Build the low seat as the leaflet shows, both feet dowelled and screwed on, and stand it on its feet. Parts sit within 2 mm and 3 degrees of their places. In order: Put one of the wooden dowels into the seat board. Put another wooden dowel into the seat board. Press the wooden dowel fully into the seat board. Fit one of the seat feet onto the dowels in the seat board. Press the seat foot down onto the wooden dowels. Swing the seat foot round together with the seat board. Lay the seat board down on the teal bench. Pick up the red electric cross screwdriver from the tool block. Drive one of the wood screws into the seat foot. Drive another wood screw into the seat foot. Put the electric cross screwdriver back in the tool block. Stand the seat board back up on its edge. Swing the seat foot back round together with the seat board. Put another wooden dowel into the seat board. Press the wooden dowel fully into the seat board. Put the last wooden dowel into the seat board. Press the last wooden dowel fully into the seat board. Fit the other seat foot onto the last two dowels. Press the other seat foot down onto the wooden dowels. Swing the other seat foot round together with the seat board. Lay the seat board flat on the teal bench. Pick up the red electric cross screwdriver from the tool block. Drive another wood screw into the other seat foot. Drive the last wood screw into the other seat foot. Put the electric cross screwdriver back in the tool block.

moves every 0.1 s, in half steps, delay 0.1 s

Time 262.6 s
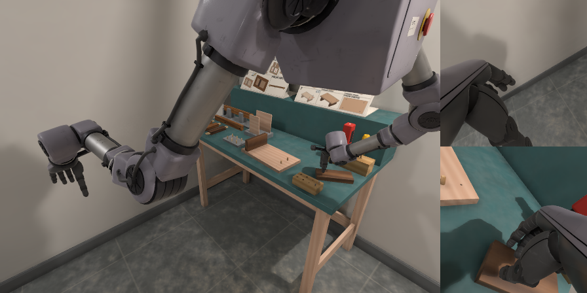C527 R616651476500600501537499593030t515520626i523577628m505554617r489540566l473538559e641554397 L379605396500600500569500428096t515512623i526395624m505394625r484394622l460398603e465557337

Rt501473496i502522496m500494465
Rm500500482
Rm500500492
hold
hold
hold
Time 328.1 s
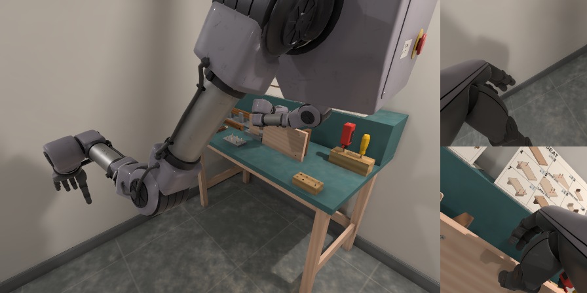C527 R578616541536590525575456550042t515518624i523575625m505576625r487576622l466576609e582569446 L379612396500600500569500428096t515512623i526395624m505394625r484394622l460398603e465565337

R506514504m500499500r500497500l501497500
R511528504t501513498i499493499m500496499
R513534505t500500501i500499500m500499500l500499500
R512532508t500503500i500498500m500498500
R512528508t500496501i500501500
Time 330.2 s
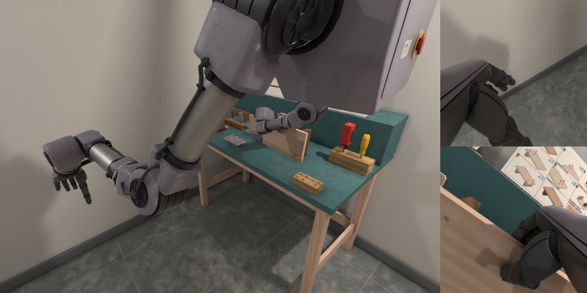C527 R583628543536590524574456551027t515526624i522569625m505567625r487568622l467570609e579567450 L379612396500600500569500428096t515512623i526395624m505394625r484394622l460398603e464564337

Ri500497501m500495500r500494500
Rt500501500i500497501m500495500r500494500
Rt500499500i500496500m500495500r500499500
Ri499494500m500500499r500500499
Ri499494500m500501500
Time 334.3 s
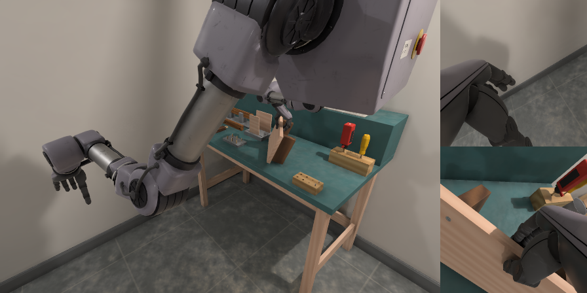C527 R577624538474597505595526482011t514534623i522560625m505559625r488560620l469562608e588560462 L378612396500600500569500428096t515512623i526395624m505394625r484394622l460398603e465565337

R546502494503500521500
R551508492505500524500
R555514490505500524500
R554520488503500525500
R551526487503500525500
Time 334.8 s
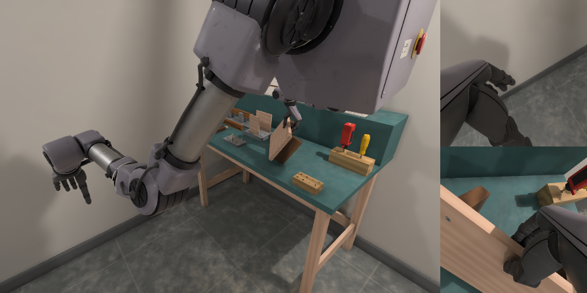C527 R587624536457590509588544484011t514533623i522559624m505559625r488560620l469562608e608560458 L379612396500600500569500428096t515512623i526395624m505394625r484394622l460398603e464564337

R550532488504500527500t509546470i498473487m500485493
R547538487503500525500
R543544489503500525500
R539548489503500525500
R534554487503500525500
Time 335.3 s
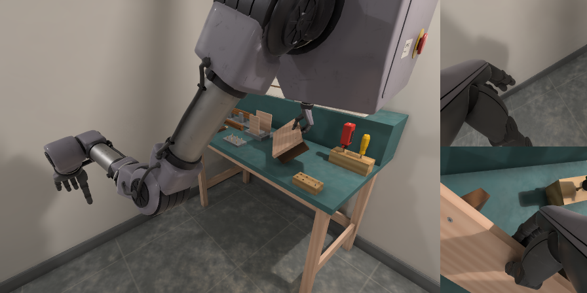C527 R599627534437577512576564486011t511533622i521559625m505559625r488560620l469562609e631552455 L379612396500600500569500428096t515512623i526395624m505394625r484394622l460398603e465564337

R527556487504500522500
R522558486504500522500
R526550486504500522500t510544473i498471485m500483491l500497500
R533544489503500521500
R528540489500500515500
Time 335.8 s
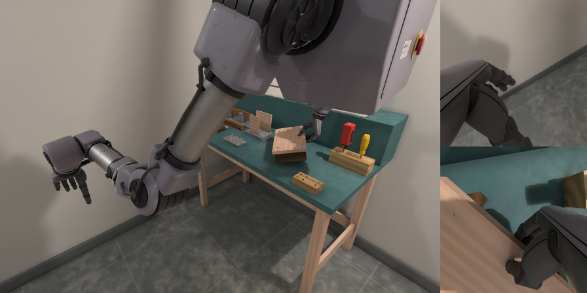C527 R606638533421559515558581489011t512535621i522562626m505561627r488563622l468568610e637549454 L379612396500600500569500428096t515512623i526395624m505394625r484394622l460398603e464565337

R521534493501498511500
R517530494499498507500
R511524495498498501500t510543475i497469484m500482490r501490496l501494499
R507518497
R503512497497498493500
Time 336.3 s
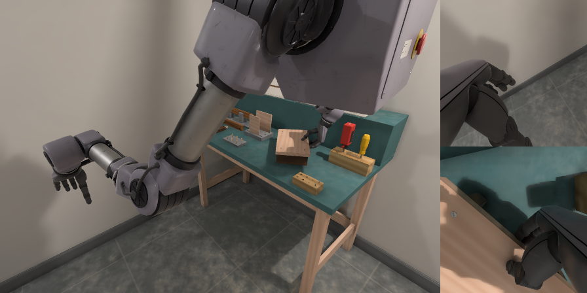C527 R611643532413547517546588492011t511535621i522562626m505561627r488564622l467569610e632551457 L379612396500600500569500428096t515512623i526395624m505394625r484394622l460398603e465565337

hold
hold
hold
R499510498t505524490i499484494m500491495r500495498l501497500
Rt500501500i500499500m500499500r500499500l500499500
Rt500499500i500501500m500501500r500501500l500501500
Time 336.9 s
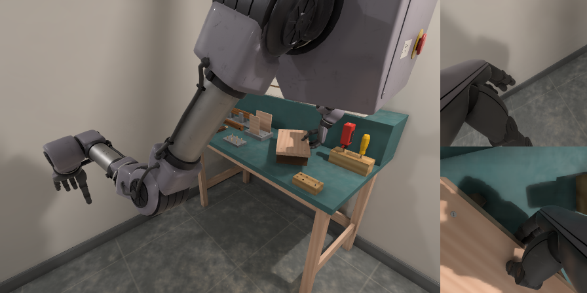C527 R611644532413546517546589492012t511535621i522562626m505561627r488564622l467569610e631551458 L379612396500600500569500428096t515512623i526395624m505394625r484394622l460398603e464564337

hold
Ri500501500m500502500r500502500l500502500
Rt501502499i500501500r500502500l500502500
Rt501499500i501505500m500505500r500505500l499505500
Rt503494501i501508500m500509499r499507500l498507500
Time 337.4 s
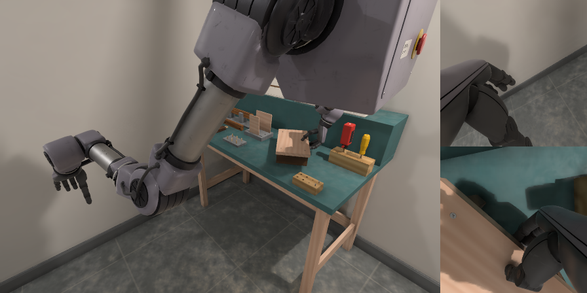C527 R611645532414549516549587491019t510529622i522563626m505563627r488566622l467571610e630551458 L379612396500600500569500428096t515512623i526395624m505394625r484394622l460398603e465564337

Rt505490503i501509500m500510499r499508500l498508500
Rt505489503m500506499r500504500l499504500
Rt504492502l500501499
R500500500t501500500l500498499
Rt499504500l500498500
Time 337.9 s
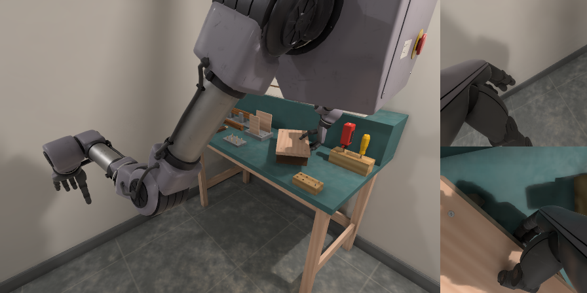C527 R611645532415550515549587491040t515518625i523573626m505573626r487574622l465579610e630552458 L378612396500600500569500428096t515512623i526395624m505394625r484394622l460398603e464565337

Rl501497500
Rt499502500
Rl501497500
R510494498
R527482496
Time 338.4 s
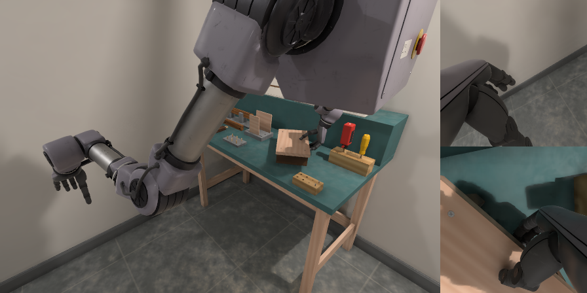C527 R611645531415550515549587491037t515521625i523573626m505573626r487573622l466574609e630552458 L378612396500600500569500428096t515512623i526395624m505394625r484394622l460398603e464564337

R541472494
R545470493
R534476493
hold
hold
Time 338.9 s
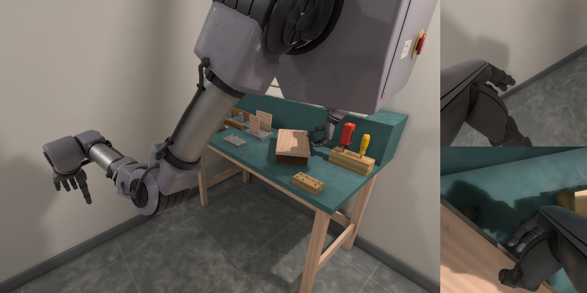C527 R620639530415550515550586491038t515521625i523573626m505573626r487573622l466574609e639546456 L379612396500600500569500428096t515512623i526395624m505394625r484394622l460398603e464564337

hold
hold
R502496499 L500498500
R500486500e498486501 L500488500e500486500
R500472500e496472502 L500472500e500470500
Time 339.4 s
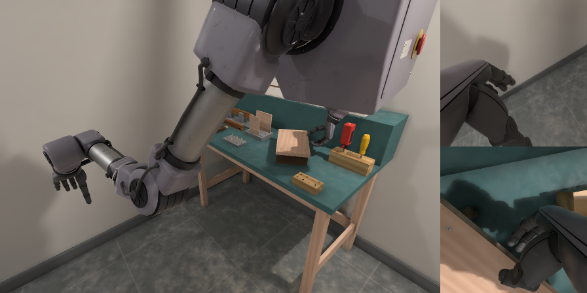C527 R619639530415550515549587491038t515521625i523573626m505573626r487573622l466574609e640546456 L378612396500600500569500428096t515512623i526395624m505394625r484394622l460398603e464564337

R500458500e498458501 L500456500e500458500
R500450500e508450498 L500448500e499456498
R502446499e513446499 L500446500e499456498
R500448500e508450498 L500450500e500454500
R500456500e500456500 L500456500e500456500
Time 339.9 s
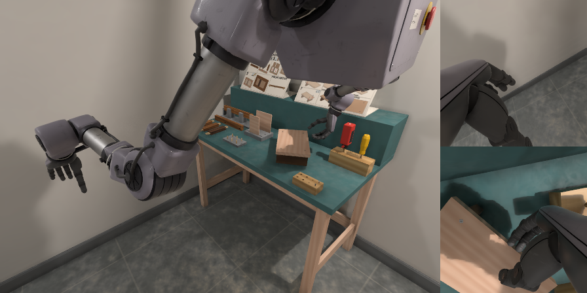C527 R620627530415550515549586490038t515521625i523573626m505573626r487573622l466574609e641535455 L379600396500600500569500428096t515512623i526395624m505394625r484394622l460398603e464555337

R500458500e496458502 L500458500e500456500
R500456500e498456501 L500456500e500456500
R500456500e500456500 L500456500e500456500
R500458500e500458500 L500458500e500458500
R500460500e498460501 L500460500e500458500
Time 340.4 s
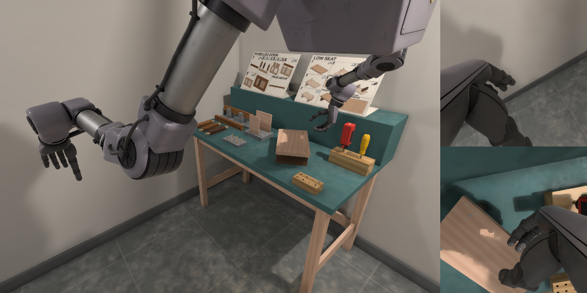C527 R620616530415550515549586491038t515521625i523573626m505573626r487573622l466574609e641523455 L378588396500600500569500428096t515512623i526395624m505394625r484394622l460398603e464543337

R500460500e496460502 L500460500e501456502
R500466500e487464501 L500466500e502456504
R499480498e486478502 L500480500e502468504
Re492494502
hold
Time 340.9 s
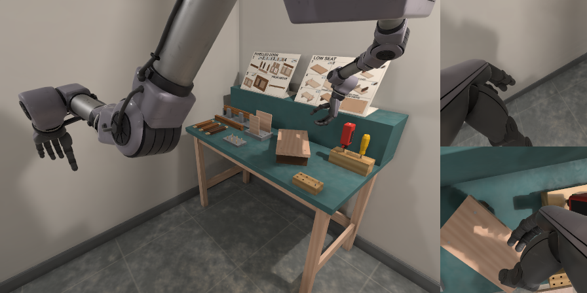C527 R619608530415550515549587490038t515521625i523573626m505573626r487573622l466574609e639514456 L378581396500600500569500428096t515512623i526395624m505394625r484394622l460398603e465533337

hold
hold
hold
R509488496503494492500
R518476487505488482500
R530466480506482475500
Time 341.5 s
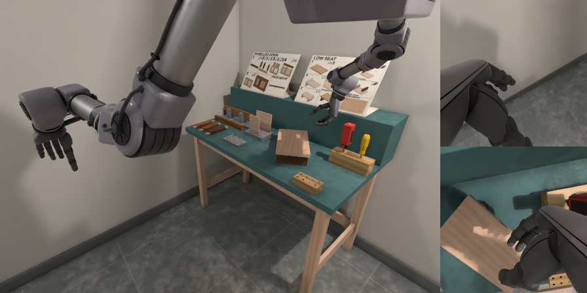C527 R620607530416551515551586492038t515521625i523573626m505573626r487573622l466574609e641514455 L378581396500600500569500428096t515512623i526395624m505394625r484394622l460398603e465533337

R530464475506480471500
R532468474507476468500
R531476472508476470500
R531484472508476470500
R531488472508478470500
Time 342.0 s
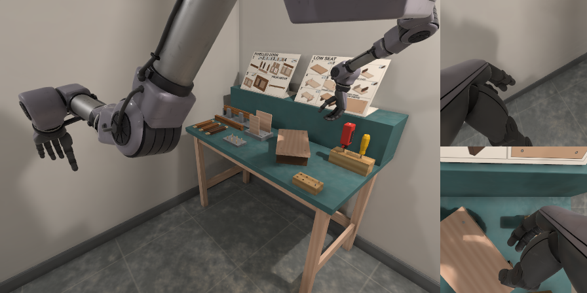C527 R628600523430571504571570508038t515521625i523573626m505573626r487573622l466574609e655500451 L379581396500600500569500428096t515512623i526395624m505394625r484394622l460398603e465533337

R531490472508476470500
R530490473508476470500
R531490472507476468500
R530492473507478468500
R531492472508478470500
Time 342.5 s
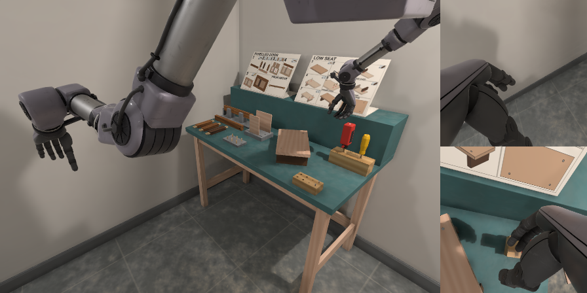C527 R637598516453588497584546529038t515521625i523573626m505573626r487573622l466574609e661489451 L378581396500600500569500428096t515512623i526395624m505394625r484394622l460398603e465533337

R530494471508478470500
R530498471508478470500
R530504471508478470500
R530512471508476470500
R530518471507478468500
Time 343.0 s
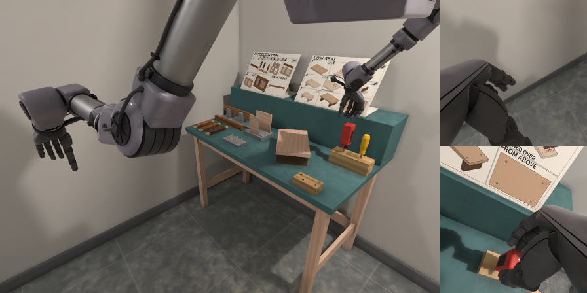C527 R645597509476597497586522546038t515521625i523573626m505573626r487573622l466574609e664488446 L378581396500600500569500428096t515512623i526395624m505394625r484394622l460398603e465533337

R524522476507482472500
R518518481506486480500
hold
R505504496501498497500
hold
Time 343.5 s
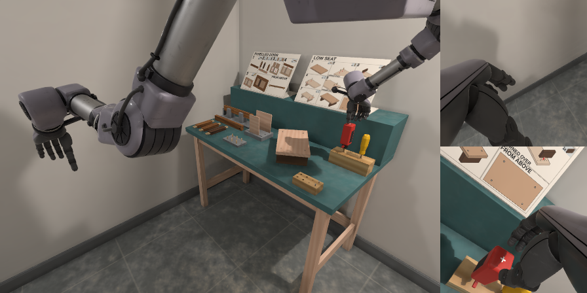C527 R653601503500600500579500561038t515521625i523573626m505573626r487573622l466574609e664500433 L378581396500600500569500428096t515512623i526395624m505394625r484394622l460398603e465533337

hold
hold
Rt500497501i500504501m500502500r500499499
Rt500487501i501515502m500510501r501486493l501494499
Rt500476500i502524500m500522501r502472477l504478490
Rt500472498i502524498m500528500r502469458l507464469
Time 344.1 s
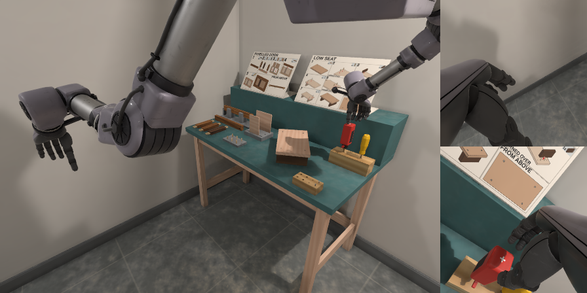C527 R653601503500600500579500561052t515513626i524583628m505579626r488565618l467570609e664500432 L379581396500600500569500428096t515512623i526395624m505394625r484394622l460398603e465533337

Rt500479497i502518497m500524499r501482454l505472458
Rr500493471l502487463
Rm500505499r500500486l500498482
Rr500500495l500501492
R500502500t500506501i500499500m500498499
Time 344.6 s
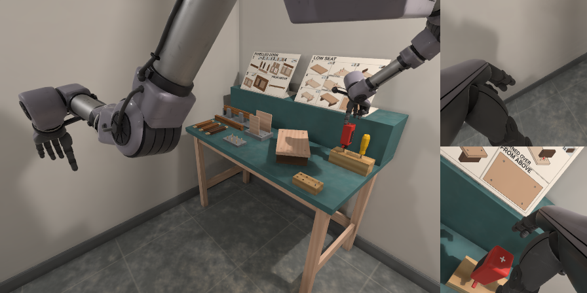C527 R653601503500600500579500561096t515488623i526605624m505606626r489539568l473537563e664500432 L379581396500600500569500428096t515512623i526395624m505394625r484394622l460398603e465533337

R501518502t500510502i500495501m500495500
R499536503t500513501i499492501m500492500l500500499
R499546503500498500500t500512500i499491500m500490500
R499544503t500511500i499490500m500489500
R501540502t500504500i499490500m500489500
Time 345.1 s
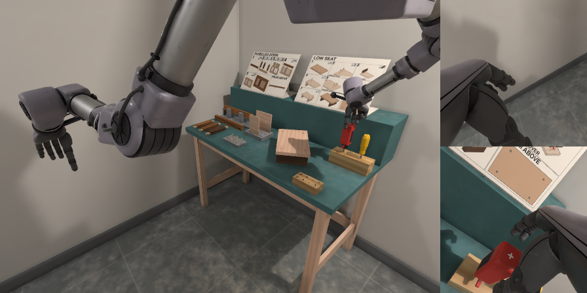C527 R653608504500600500579500562078t515503624i525595625m505596625r489540566l473538560e660508429 L378581396500600500569500428096t515512623i526395624m505394625r484394622l460398603e465533337

R498536501t500504500i499495500m500495500
R500530500t500502500i500495500m500495500
R500526500t500507500i500499500m500499500
R502524499t501517499i500493500m500493499r500500498l500500498
R500524500t500499500i500498500m500498500r500501500l500499500
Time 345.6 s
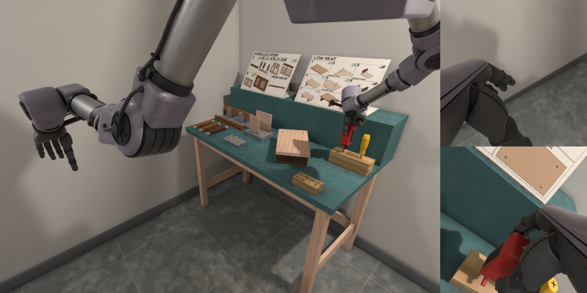C527 R653617504500600500579500562062t515511624i524587625m505587625r489540566l473538560e653518425 L379581396500600500569500428096t515512623i526395624m505394625r484394622l460398603e465533337

R500524500t500495500l500500501
R498522501r500500501l500500501
R500512500
hold
R500500500
